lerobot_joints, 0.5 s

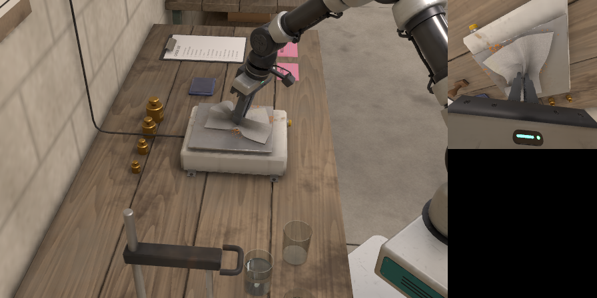R joints 13 46 18 88 -15 30 -6, 659 9 948, 30 7 -95, -26 97 -1, 7. Torso joints 260. Camera -204 774 1716, 61 -51 -60, -64 -77 0
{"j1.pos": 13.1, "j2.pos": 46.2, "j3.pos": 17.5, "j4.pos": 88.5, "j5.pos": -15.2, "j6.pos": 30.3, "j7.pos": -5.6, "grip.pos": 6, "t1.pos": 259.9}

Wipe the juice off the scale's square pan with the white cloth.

{"j1.pos": 4.2, "j2.pos": 35.8, "j3.pos": 13.5, "j4.pos": 109.1, "j5.pos": -15.6, "j6.pos": 19.7, "j7.pos": 4.7, "grip.pos": 4, "t1.pos": 259.4}
